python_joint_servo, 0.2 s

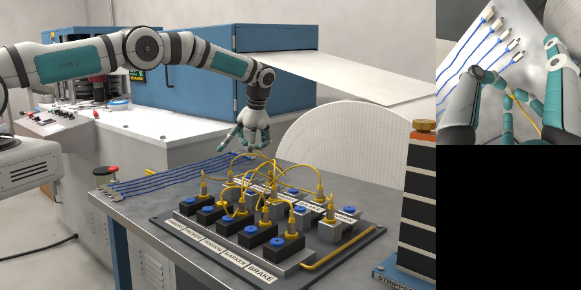R joints 22 72 36 15 72 87, 779 -223 858, 10 23 -97, -39 -89 -25, 21, tips 0 -18 132, 93 -30 143, 12 14 132, -11 14 132, -97 -31 142. Torso joints 654. Base. Camera -289 -756 1189, 82 50 -26, 51 -86 -3
arm.servo_j([0.384, 1.261, 0.624, 0.263, 1.254, 1.520])
arm.gripper.move(0.021)
arm.move_thumb(0.000, -0.018, 0.132)
arm.move_index(0.093, -0.030, 0.143)
arm.move_middle(0.012, 0.014, 0.132)
arm.move_ring(-0.011, 0.014, 0.132)
arm.move_little(-0.097, -0.031, 0.142)
torso.move(0.654)
base.move(0.000, 0.000, 0.000)

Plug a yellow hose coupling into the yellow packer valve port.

arm.servo_j([0.385, 1.153, 0.729, 0.219, 1.268, 1.420])
arm.gripper.move(0.006)
arm.move_thumb(0.000, -0.014, 0.129)
arm.move_index(0.089, -0.029, 0.145)
arm.move_middle(0.007, 0.011, 0.129)
arm.move_ring(-0.007, 0.011, 0.129)
arm.move_little(-0.100, -0.032, 0.139)
